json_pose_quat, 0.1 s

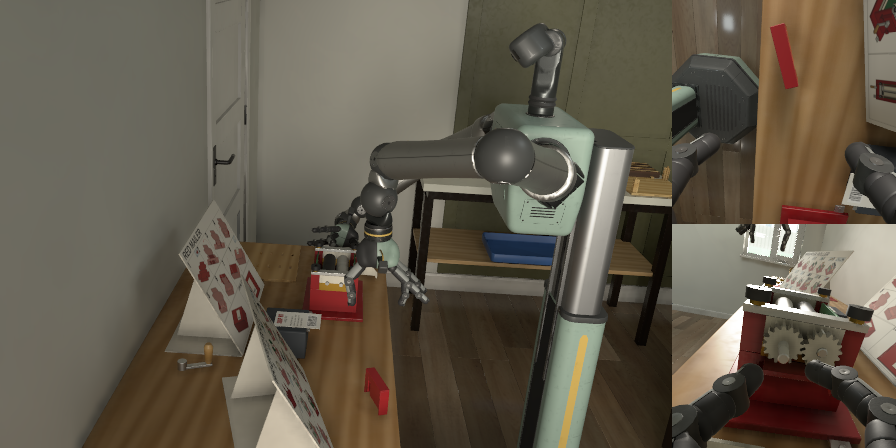R 510 -282 96, 1 100 1, 96 -1 26, 30, tips 0 -24 145, 23 103 129, 0 23 146, -23 103 129. L 431 327 235, -6 -2 -100, 100 2 -6, 91, tips 0 54 145, 23 -103 129, 0 -54 147, -23 -103 129. Base. Camera 511 1677 909, 1 -94 -35, -100 -4 6
{"right": {"position": [0.510, -0.282, 0.096], "rotation": [0.429, -0.429, -0.559, -0.565], "gripper": 0.030, "thumb": [0.000, -0.024, 0.145], "index": [0.023, 0.103, 0.129], "middle": [0.000, 0.023, 0.146], "ring": [-0.023, 0.103, 0.129]}, "left": {"position": [0.431, 0.327, 0.235], "rotation": [0.015, -0.698, -0.715, 0.027], "gripper": 0.091, "thumb": [0.000, 0.054, 0.145], "index": [0.023, -0.103, 0.129], "middle": [0.000, -0.054, 0.147], "ring": [-0.023, -0.103, 0.129]}, "base": [0.000, 0.000, 0.000]}

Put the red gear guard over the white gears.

{"right": {"position": [0.510, -0.282, 0.097]}, "left": {"position": [0.429, 0.335, 0.214], "rotation": [0.021, -0.581, -0.813, 0.029], "gripper": 0.104, "thumb": [0.000, 0.062, 0.145], "middle": [0.000, -0.060, 0.147]}, "base": [0.000, 0.000, 0.001]}
